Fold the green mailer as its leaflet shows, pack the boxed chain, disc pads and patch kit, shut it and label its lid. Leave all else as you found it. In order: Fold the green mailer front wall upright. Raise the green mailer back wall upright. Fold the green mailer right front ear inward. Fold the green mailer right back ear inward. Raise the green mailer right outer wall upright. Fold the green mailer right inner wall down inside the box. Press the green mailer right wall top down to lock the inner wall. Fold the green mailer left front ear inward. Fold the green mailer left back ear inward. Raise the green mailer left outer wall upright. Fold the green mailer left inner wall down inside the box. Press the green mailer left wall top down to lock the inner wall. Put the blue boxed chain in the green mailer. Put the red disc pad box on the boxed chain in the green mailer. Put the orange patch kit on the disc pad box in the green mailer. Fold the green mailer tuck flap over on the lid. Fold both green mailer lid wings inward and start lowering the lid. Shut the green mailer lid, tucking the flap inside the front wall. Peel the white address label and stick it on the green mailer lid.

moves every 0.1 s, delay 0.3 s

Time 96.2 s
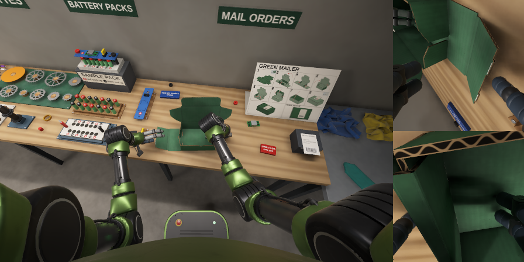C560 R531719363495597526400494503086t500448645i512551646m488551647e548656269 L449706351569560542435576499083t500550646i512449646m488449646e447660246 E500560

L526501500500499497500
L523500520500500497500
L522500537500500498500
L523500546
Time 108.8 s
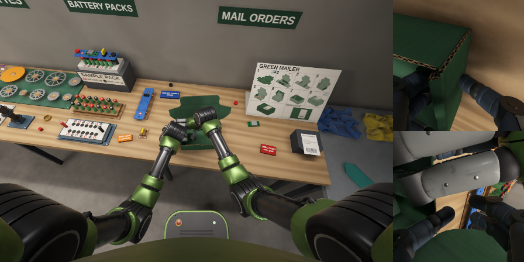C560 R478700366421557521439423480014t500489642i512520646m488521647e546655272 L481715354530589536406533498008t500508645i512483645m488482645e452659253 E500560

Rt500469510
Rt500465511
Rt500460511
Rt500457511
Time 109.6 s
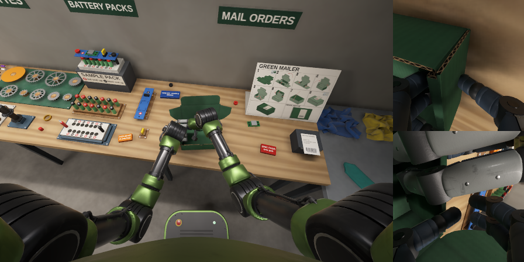C560 R480702367421557521439423480009t500494640i512520646m488521647e547655273 L481715355530589536405532498005t500507644i512485645m488484645e453659254 E500560

R502523497 L501507498
R502525497 L501509499
hold
hold
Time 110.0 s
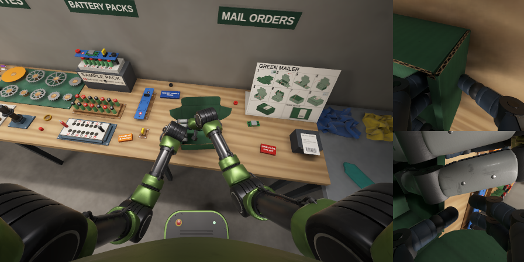C560 R479702367421557522439423479012t500491641i512520646m488521647e547655273 L481715355530588536405532498005t500507644i512485645m488484645e453660255 E500560

hold
R499515497 L501508499498500500500
R497506496
R494498496
R492492496
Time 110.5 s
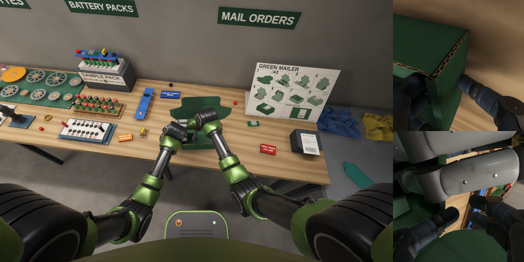C560 R480702368421557522439423479011t500492641i512520646m488521647e547655274 L481715356530588536406533498005t500506644i512485645m488483645e452660255 E500560

R494485497
R499481499
R511484498t500479500
R526488496500500500500t500490500
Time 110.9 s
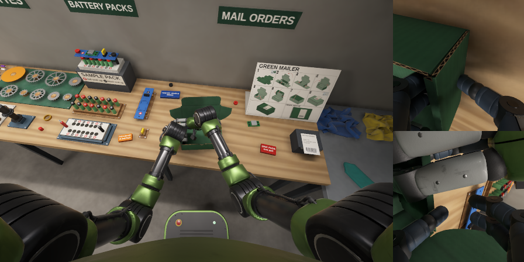C560 R478698366421558521439423480028t500476646i512520646m488521647e546655273 L481715355530588536405533498005t500506644i512485645m488483644e453659254 E500560

R544489490t500500499 Lt500495499i500510496m500518493
R554488485t500510500 L500506497
R551488486t500522498
R541491489t500522498
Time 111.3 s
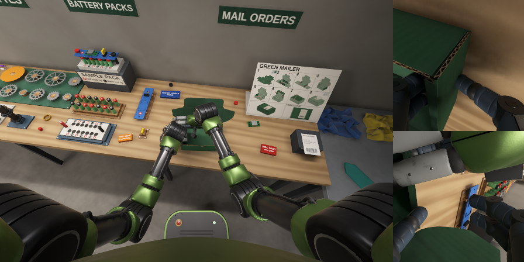C560 R480693364421558520439423481051t500452648i512520646m488521647e548655270 L482716354530588535406533498005t500504643i512484645m488480645e453659253 E500560

R524495494t500516498
hold
Rt500504499
hold
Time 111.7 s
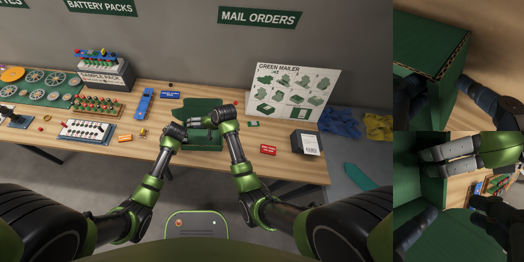C560 R497689360421558520439423480033t500470647i512520646m488521647e553658264 L481716354530588536406533498005t500505644i512484645m488481644e452659253 E500560

hold
hold
hold
R500501500
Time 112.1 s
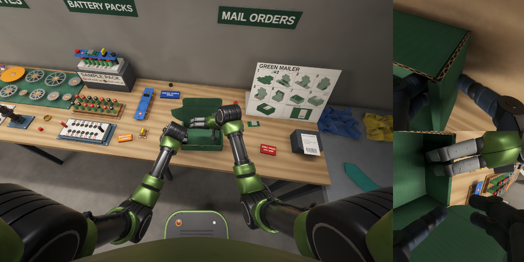C560 R500688360421558520439423480025t500478646i512520646m488521647e554658263 L481716354530588536406533498005t500505644i512484645m488481644e452659253 E500560

hold
hold
hold
L500503499t500495498i500507498m500513496
